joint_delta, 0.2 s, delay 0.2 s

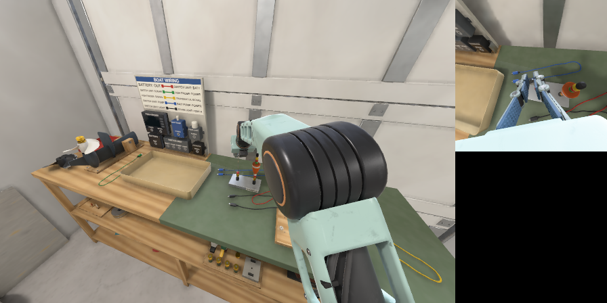R joints -60 34 -19 80 12 27 -1, 549 532 196, 50 42 -76, 65 -76 1, 14. Torso joints 277. Camera -8 189 616, 68 51 -53, 60 -80 0

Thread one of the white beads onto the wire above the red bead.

R515536526543510422490496
